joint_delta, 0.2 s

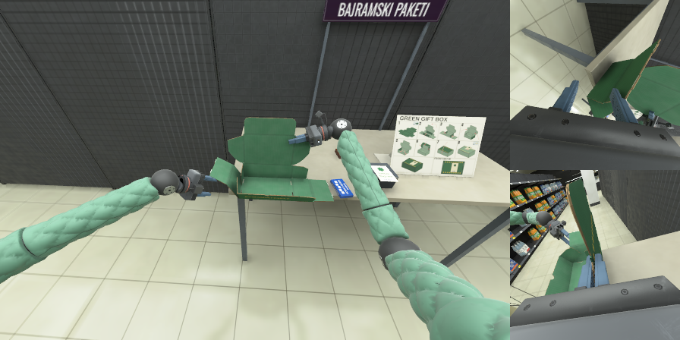R joints 38 27 -12 87 101 -84 -54, 873 -222 218, 10 95 -29, 99 -12 -5, 3. L joints 46 54 -60 118 56 -43 103, 747 140 81, 51 -59 -63, 44 -44 78, 59. Torso joints 652. Base. Camera 146 -5 643, 78 -6 -62, -7 -100 0

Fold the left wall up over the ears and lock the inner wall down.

R501498496493504492504497 L468485531497538529584510 B500500499
